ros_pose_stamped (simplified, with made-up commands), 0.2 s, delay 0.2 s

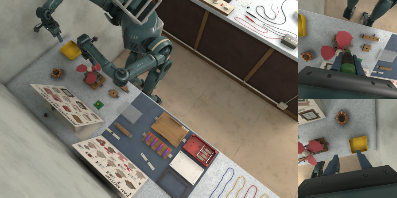R 472 -323 295, 1 0 -100, 18 -98 0, 56. L 386 -52 250, 0 0 -100, -17 99 0, 29. Base. Camera 599 780 1422, -25 -31 -92, -77 64 0
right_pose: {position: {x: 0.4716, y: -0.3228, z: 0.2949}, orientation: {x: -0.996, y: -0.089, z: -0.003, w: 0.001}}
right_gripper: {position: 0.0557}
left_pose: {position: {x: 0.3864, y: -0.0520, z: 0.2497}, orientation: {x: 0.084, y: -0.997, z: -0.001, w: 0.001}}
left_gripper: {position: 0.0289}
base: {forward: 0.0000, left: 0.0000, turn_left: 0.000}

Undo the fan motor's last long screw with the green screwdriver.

left_pose: {position: {x: 0.3864, y: -0.0514, z: 0.2466}, orientation: {x: -0.313, y: -0.950, z: -0.002, w: 0.001}}
left_gripper: {position: 0.0010}
base: {forward: 0.0000, left: 0.0001, turn_left: 0.000}
